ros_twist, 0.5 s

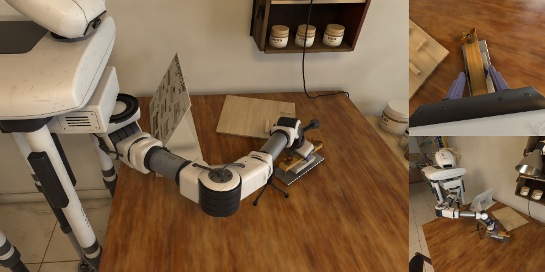R 842 101 876, 46 34 -82, 57 -82 -1, 54. Base. Camera 444 -659 1616, 4 76 -65, 100 -5 0

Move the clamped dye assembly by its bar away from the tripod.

twist: {linear: {x: 0.000, y: 0.000, z: -0.001}, angular: {x: 0.00, y: 0.00, z: 0.00}}
gripper: {position: 0.008}
cmd_vel: {linear: {x: 0.000, y: 0.000}, angular: {z: 0.000}}
